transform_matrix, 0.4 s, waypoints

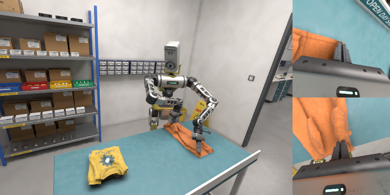R 266 3 891, 5 -14 -99, 35 -93 14, 4. L 602 101 849, 63 -10 -77, 32 -87 38, 3. Base. Camera 1397 -477 1555, -93 17 -34, 15 99 8
right matrix: 0.936 0.348 0.053 0.266 0.352 -0.926 -0.135 0.003 0.002 0.145 -0.989 0.891; gripper: 0.004
left matrix: 0.706 0.323 0.631 0.602 0.489 -0.866 -0.104 0.101 0.512 0.382 -0.769 0.849; gripper: 0.003
base: 0.000 0.000 0.000

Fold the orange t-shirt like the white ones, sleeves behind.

right matrix: 0.936 0.351 0.040 0.255 0.353 -0.929 -0.108 0.032 -0.001 0.115 -0.993 0.862; gripper: 0.000
left matrix: 0.691 0.310 0.653 0.598 0.534 -0.828 -0.172 0.110 0.487 0.468 -0.737 0.838; gripper: 0.000
